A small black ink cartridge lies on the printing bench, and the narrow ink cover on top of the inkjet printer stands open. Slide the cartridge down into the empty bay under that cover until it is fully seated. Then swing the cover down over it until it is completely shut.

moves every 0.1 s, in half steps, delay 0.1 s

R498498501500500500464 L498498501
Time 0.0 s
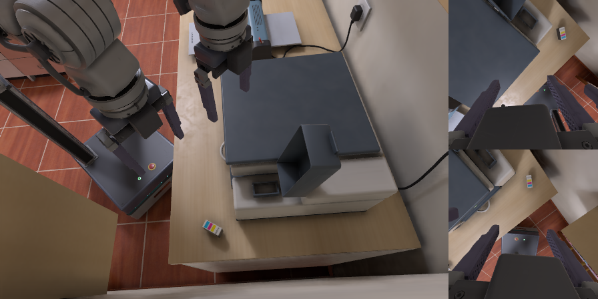C561 R464594301500600500433500425080e442532312 L495594326500600500434500425080e476532343

R501498497498498497500 L493498504498500497500
R506496491492496491500 L486496511492500491500
R511494484487494484500 L475494521486500485500
R514492481484494482500 L470492527484500482500
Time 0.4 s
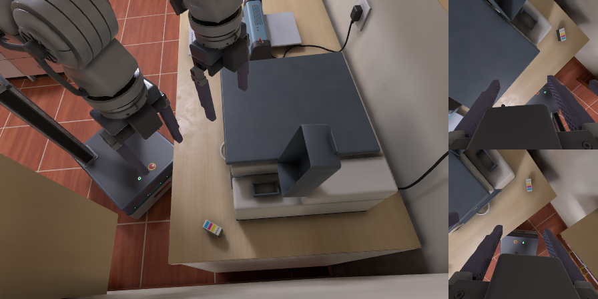C561 R465594299503600497435500424064e441532313 L494594327504600497434500425080e473532345

R515490476481492479500 L466490529483500480500
R518486476481492479500 L466486529481500479500
R517484475483492478500 L466484529481500479500
R518480476482492476500 L465480530481500479500
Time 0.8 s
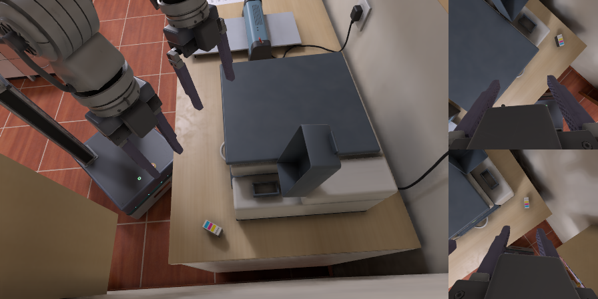C561 R469593295518597486439500421044e436532315 L487593333517597485434500425080e460532357

R516478478482490476500 L465478530481500479500
R516476478482490476500 L463476531480500477500
R518472476485492476500 L464472533481500479500
R518470476485492476500 L464470533481500479500
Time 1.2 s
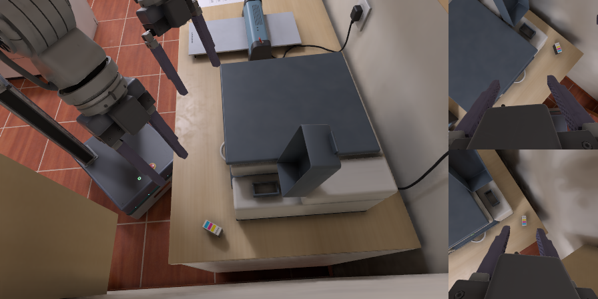C561 R473589290534591477444500417044e430532316 L481589339531591473434500425080e444532371

R518466476484492475500 L464468533481500479500
R516466478484492475500 L461466535480500480500
R518462479485492474500 L459464536480500480500
R518460479487492475500 L457460537481500479500
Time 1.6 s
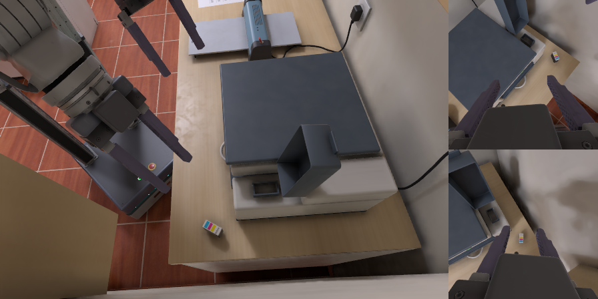C561 R476583285549582470448500414044e424532317 L473583345543582461434500425080e429532384

R516462480488492477500 L463462531484500482500
R512468485489494483500 L469468525487500484500
R506478491494496490500 L482480516492500491500
hold
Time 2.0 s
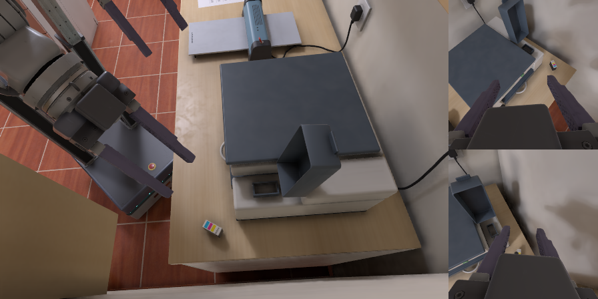C561 R479576282561571467453500412044e420532316 L466576351552571454434500425080e416532396

hold
R500498500500500500500
hold
hold
hold
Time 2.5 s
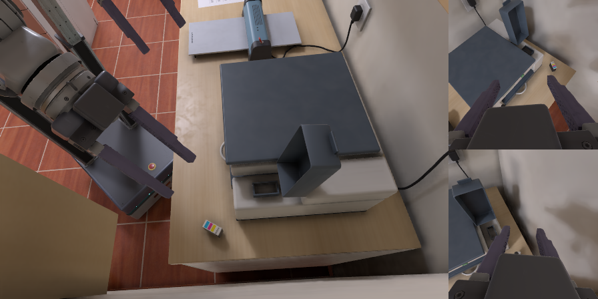C561 R480576282563570467453500412044e419532315 L466576352553571453434500425080e414532398

hold
L497498499
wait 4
R498502501 L498502501
R498508501e500512500 L498508501e498512501
R498518501e500520500 L498518501e500520500
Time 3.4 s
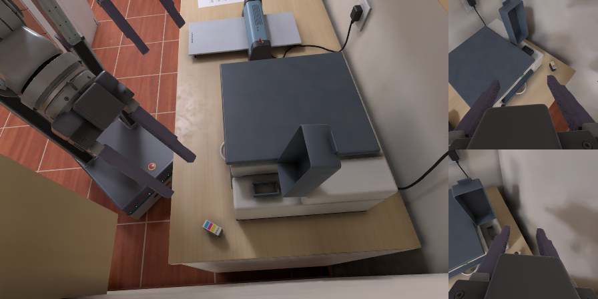C561 R480576282563571467453500412044e419532315 L466576351553571453433500425080e414532398

R500528500e500530500 L500528500e500530500
R500536500e500540500 L500536500e500540500
R500544500e502544499 L500544500e502544499
R498550501e502548499 L498550501e502548499
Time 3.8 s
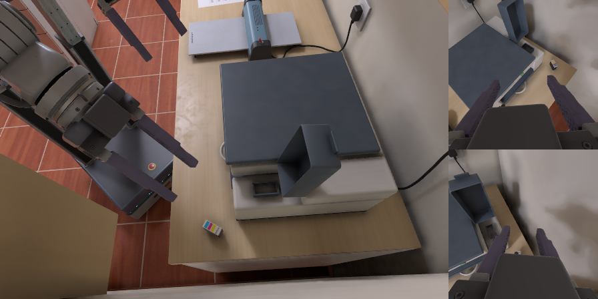C561 R480581282562571467453500412044e419537316 L466581352553571453433500425080e414537398

R498558501e505550497 L498558501e504550495
R498558501e505550497 L498558501e504550495
R500556500e505550497 L500556500e502550496
R499556498e502550496 L500556500e501550497
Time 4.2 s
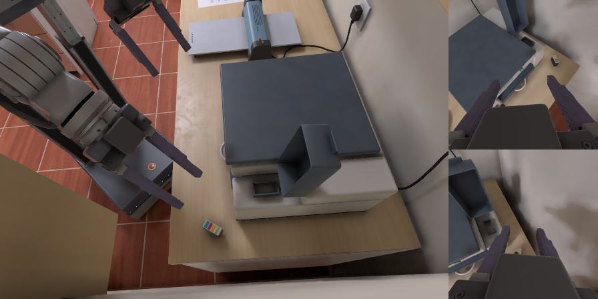C561 R480592282562572467453500412044e419547315 L466592352552572454434500425080e415547397

R499554498e501550497 L500554500e502550499
R498554501e502548499 L498556501e502548499
R498554501e500548500 L498554501e500548500
R498554501e502548499 L498554501e499548498
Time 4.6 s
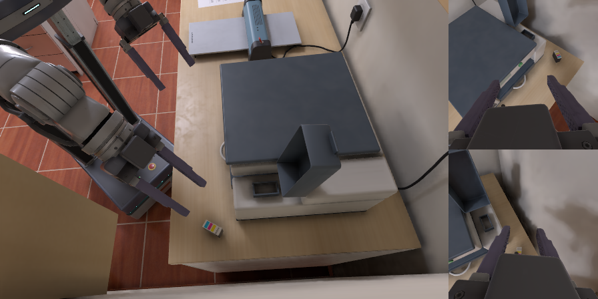C561 R480602282561572467453500412044e420557315 L466602352552572454434500425080e415557397

R500554500e502548499 L500554500e499548498
R500554500e502548499 L500554500e501548497
R500554500e502548499 L500554500e501548497
R498552501e498548501 L498552501e498548501
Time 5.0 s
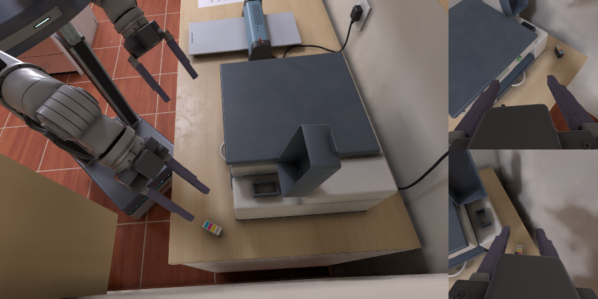C561 R480612282561572467453500412044e420567315 L466612352552572454434500425080e415567397

R498552501e498548501 L498552501e498548501
R498552501e500548500 L497552499e499548498
R500552500e502548499 L499552498e499548498
R500552500e500548500 L500554500e499548498
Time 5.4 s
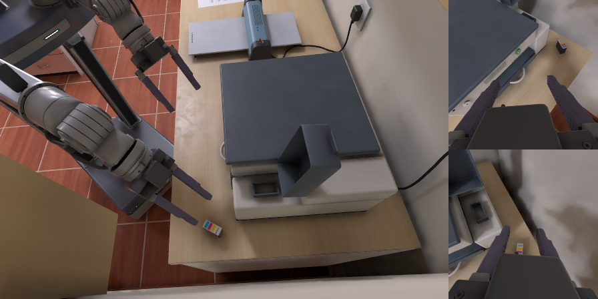C561 R480622282561572467453500412044e420577315 L466622352552572454434500425080e415577397

R500556500e502548499 L500556500e502548499
R498554501e501550497 L498554501e500550500
R497552499e499548498 L498552501e498548501
R497552499e499548498 L498552501e500548500
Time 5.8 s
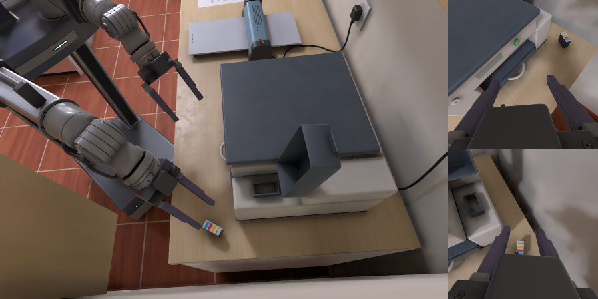C561 R480632282561572467453500412044e420587315 L466632351552572454434500425080e415587397

R500552500e502550499 L500552500e500550500
R500554500e502548499 L500554500e502548499
R500554500e502548499 L500554500e502548499
R498554501e502548499 L498554501e500548500
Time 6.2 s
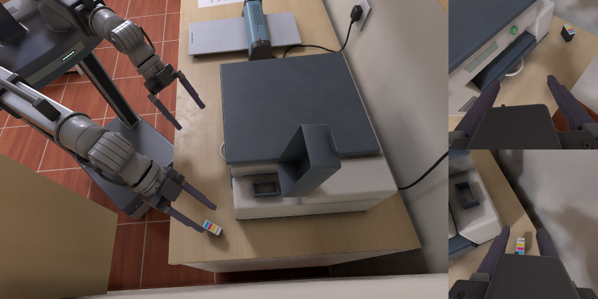C561 R480642282562572467453500412044e420597315 L466642352552572454434500425080e415597397

R498552501e500548500 L498552501e500548500
R498550501e498548501 L498550501e498548501
R500544500e496548500 L500544500e497548502
R500534500e496542500 L500534500e495542503
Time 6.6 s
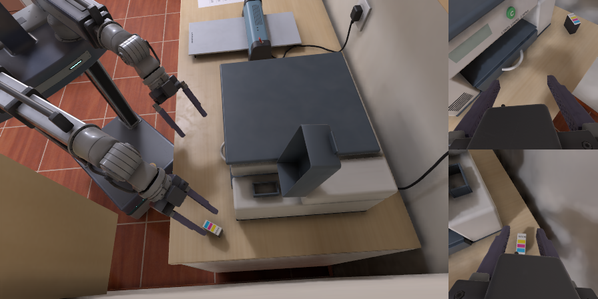C561 R479652282562572467453500412044e419607315 L466652352552572454434500425080e415607397

R500524500e496530500 L500524500e497530502
R498512501e498516501 L498514501e498516501
R498504501
hold
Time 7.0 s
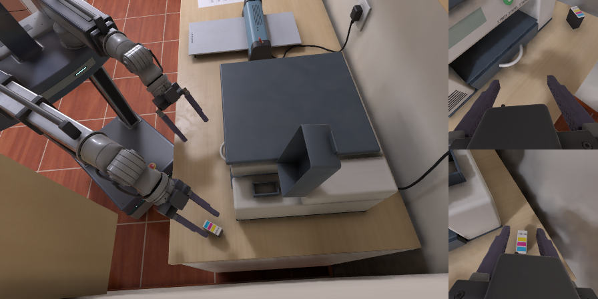C561 R480658282563570467453500412044e419613316 L466658352553571453434500425080e414613398

R500498500
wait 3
R500502500 L500502500
R500516500e499520498 L500516500e499520498
R498534501e499536498 L500534500e499536498
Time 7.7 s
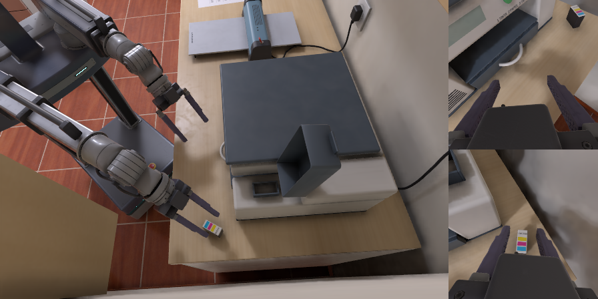C561 R480658282562571467453500412044e419614316 L466658352553571453433500425080e414614398

R497550499e501546497 L499550498e501546497
R499556498e503550498 L499554498e502550496
R500552500e502550499 L500552500e501550497
R500538500e497544502 L498540501e497544502
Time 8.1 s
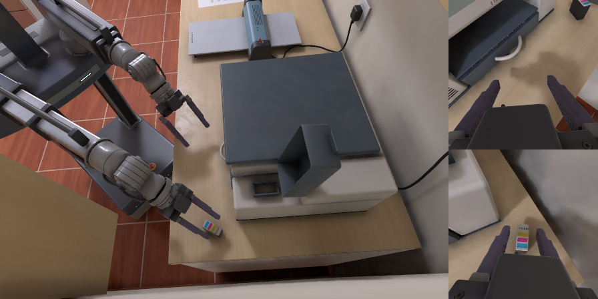C561 R479666282562571467453500412044e419622315 L466666351552571453434500425080e414622397

R498520501e497526502 L498520501e497526502
hold
hold
R500496500500500500460
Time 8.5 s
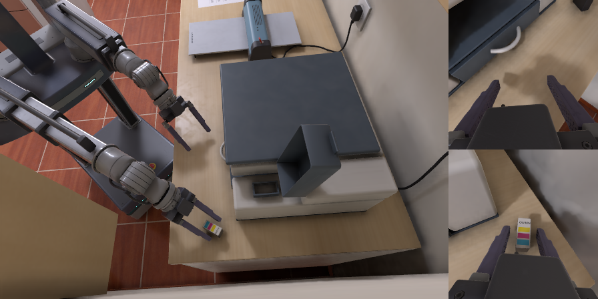C561 R479672282563570467453500412044e419628316 L466672352553571453434500425080e414628398

R500498500500500500460
R500498500500500500460
hold
hold
R498498501500500500462
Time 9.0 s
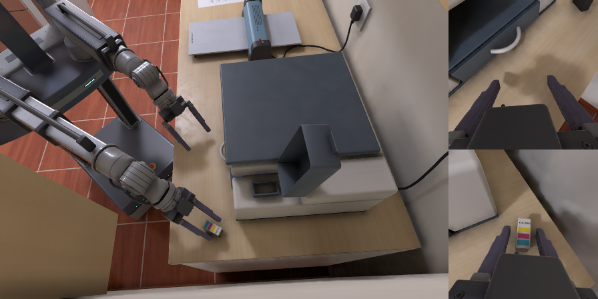C561 R480672282562571467453500412038e419627315 L466672352553571453434500425080e414627398

hold
hold
R500498500
hold
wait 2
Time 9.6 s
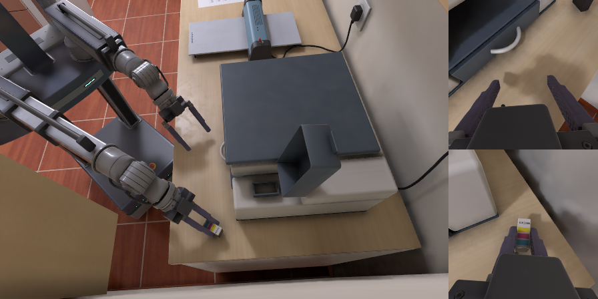C561 R480672282563571467453500412021e419627316 L466672352553571453434500425080e414627398

hold
R500496500 L500496500
R500486500e500490500 L500486500e500490500
R498472501e500476500 L500474500e500476500
R498458501e497462499 L498458501e498462501
R498446501e496454500 L498446501e497454502
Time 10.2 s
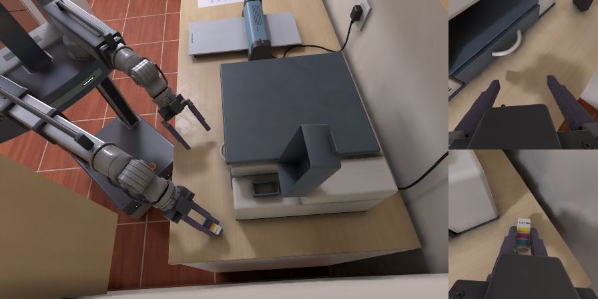C561 R480669282563570466453500412021e419625316 L466669351553571453433500425080e414625398

R500434500e492450503 L498434501e493450504
R500434500e492450503 L500436500e493450504
R498438501e496452500 L500438500e497452502
R500444500e497452499 L500444500e500452500
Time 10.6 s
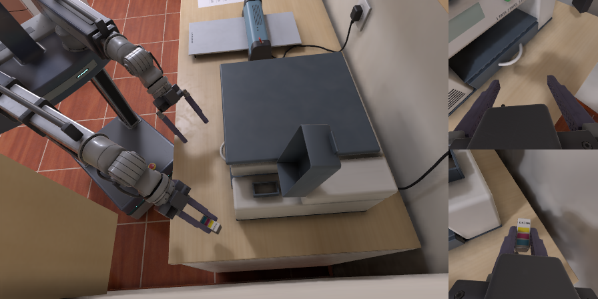C561 R480658282564569466453500412021e418616316 L466658352554569452434500425080e413616398

R500442500e497452499 L498442501e498452501
R499442498e497452499 L498442501e498452501
R497442499e497450499 L500442500e498450501
R498442501e498452501 L500442500e500452500
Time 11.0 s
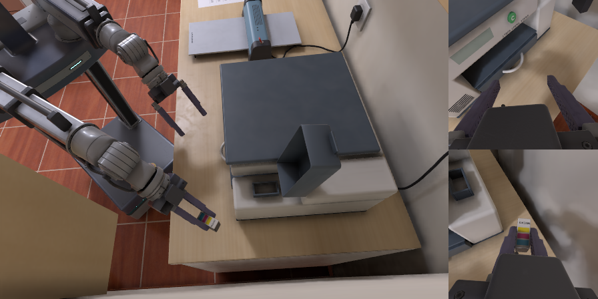C561 R480648282564569466453500412021e418606316 L466648352554569452434500425080e413606398

R498442501e498452501 L500444500e500452500
R500446500e500450500 L498446501e499450498
R500454500e505452497 L498454501e502452496
R500468500e505464497 L498468501e502464496
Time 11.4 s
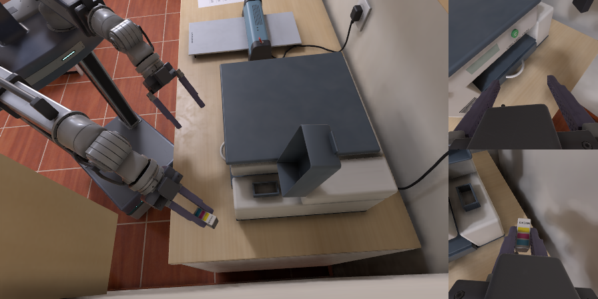C561 R479638282563570466453500412021e418596316 L466638352553570452434500425080e414596398

L500484500
hold
hold
hold
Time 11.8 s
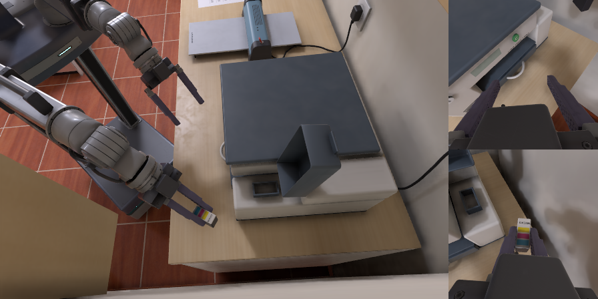C561 R480636282562571467453500412021e419591315 L466636352553571453433500425080e414591398

R501496502500498500500
R513496509500490500500
R527498516500482500500
R544498524500472500500
R554498532502466499500
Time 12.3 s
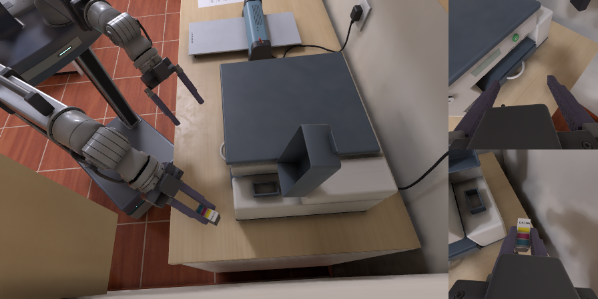C561 R482635283564570470458500409021e420591315 L466636352553571453434500425080e414591398

R558496534502462499500
R560498535500462500500
R565498539500462500500
R572498542500462500500
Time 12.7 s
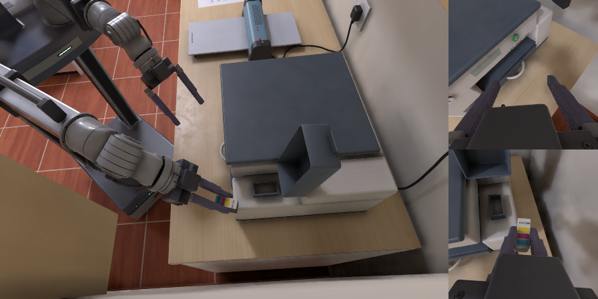C561 R493635289570570487481500402021e428591311 L466636352553571453434500425080e414591398

R579496544500468500500
R583496544500474500500
R567496538500484500500
R544496524
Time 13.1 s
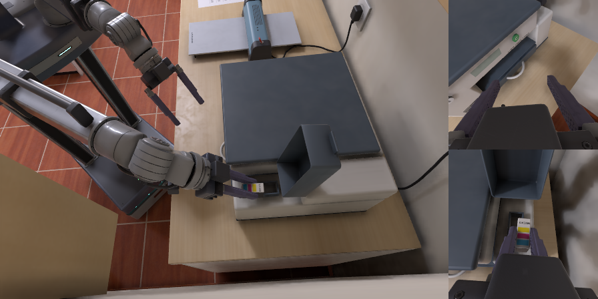C561 R509636298571571502503500400021e442591309 L466636352553571453434500425080e414591398

R519496511
L497498499
hold
hold
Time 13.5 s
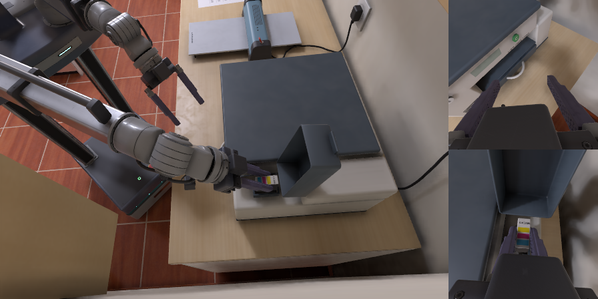C561 R515635301571570505506500400021e448591310 L466636352553571453434500425080e414591398

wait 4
R497496499
hold
hold
hold
R500502500 L498502501
R500514500e500518500 L498514501e500518500
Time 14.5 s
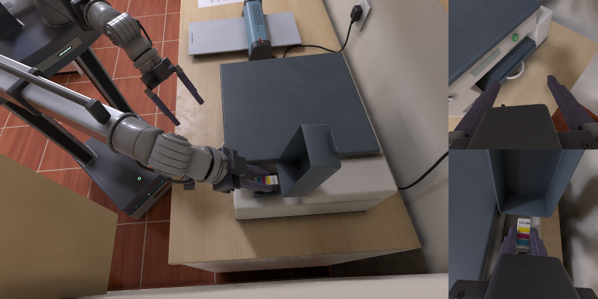C561 R514635301571570504506500400021e448591310 L466636352553571453433500425080e414591398

R498528501e498532501 L500528500e500532500
R498536501e498538501 L500536500e500538500
R498528501e498532501 L500528500e500532500
hold
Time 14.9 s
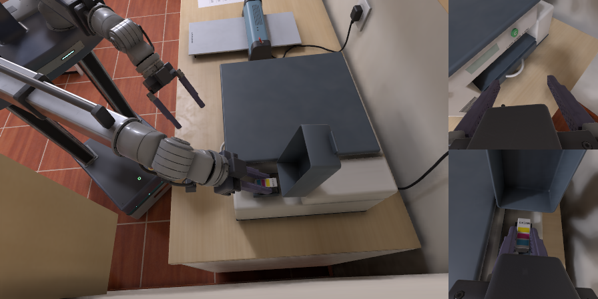C561 R514640301571571504506500400021e448596310 L466640352553571453434500425080e414596398

R497500499
R499500498500500500500
hold
hold
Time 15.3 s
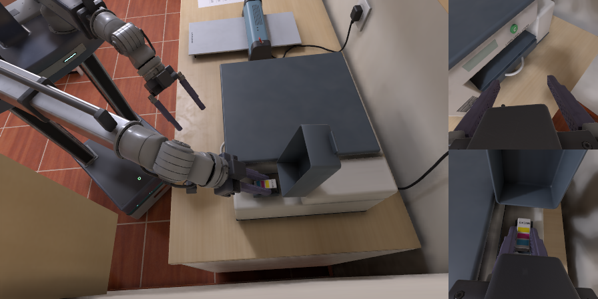C561 R514642301571570504506500400021e448598310 L466642352553571453434500425080e414598398

R500500500500500500513
hold
hold
hold
hold
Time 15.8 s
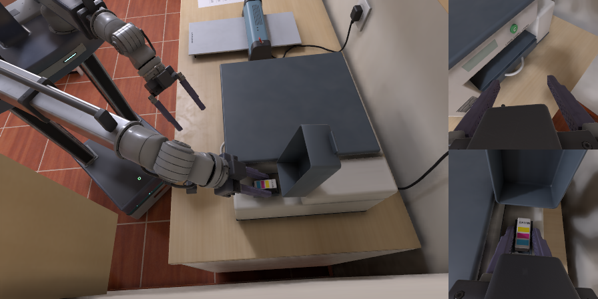C561 R514642301571570504506500400033e448598310 L466642352553571453433500425080e414598398

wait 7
L498496501
R500490500e500492500 L498488501e498492501
R500476500e500478500 L498476501e500478500
R498462501e500464500 L500462500e499464498
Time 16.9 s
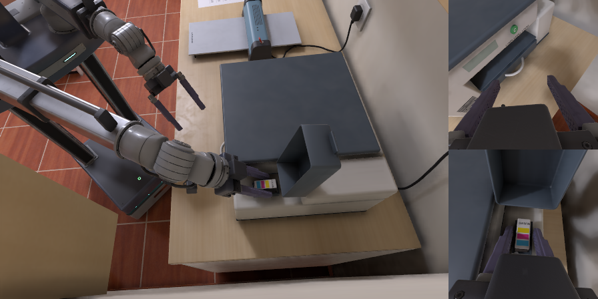C561 R515641301571570504506500400034e448597310 L466641352553571453433500425080e414597398

R498450501e497456502 L500450500e498456501
R498438501e494452502 L497438499e495452503
R500436500e493450500 L497436499e493450504
R497438499e496452500 L498438501e495452503
